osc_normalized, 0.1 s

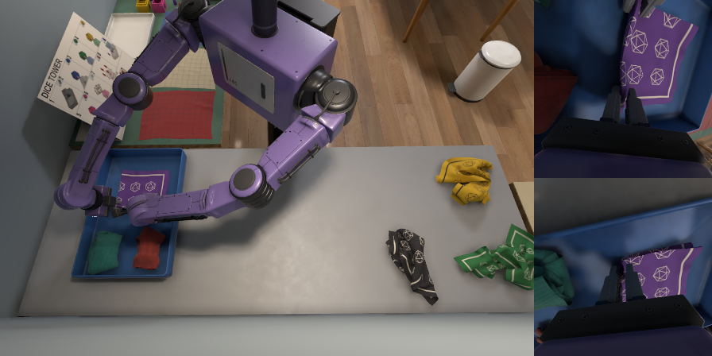R 634 -201 818, -16 -9 -98, -74 -64 18, 14. L 547 -97 816, -11 -43 -90, -73 -57 36, 14. Base. Camera 526 425 1757, -31 -28 -91, -65 76 -1

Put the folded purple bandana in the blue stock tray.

[0.002, 0.006, 0.006, 0.021, -0.008, -0.001, 0.55, 0.005, 0.005, 0.000, 0.009, -0.008, -0.001, 0.56, 0.000, 0.000, 0.000]
